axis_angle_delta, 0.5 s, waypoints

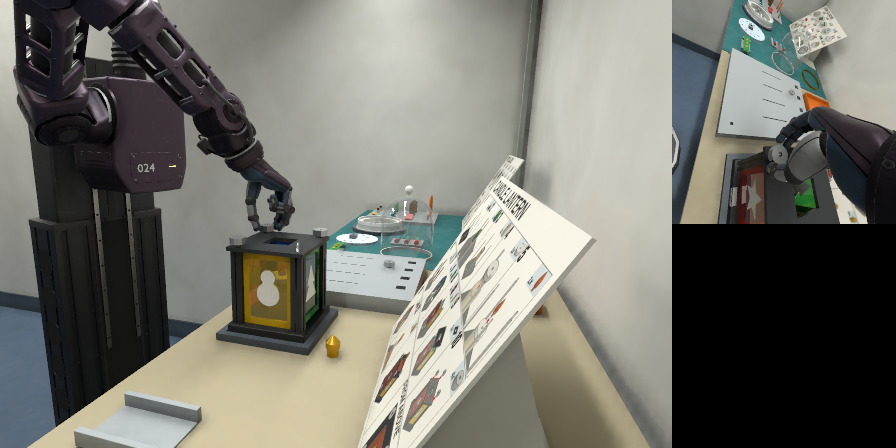R 413 2 135, 0 -7 -100, 35 94 -7, 27, tips 13 19 104, 20 59 105, 6 59 105, -8 34 56, -18 33 49. Base. Camera 900 -563 287, -51 84 -20, 85 52 2

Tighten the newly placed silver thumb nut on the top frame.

position: 0.1 -0.2 0.0; rotation: 0.02 0.07 1.00 27.0; gripper: 2.7; thumb: 0.0 0.0 0.1; index: 0.0 0.0 0.0; middle: 0.0 0.0 0.0; ring: 0.0 0.0 -0.1; little: 0.0 0.0 0.0
base: 0.0 0.0 0.0
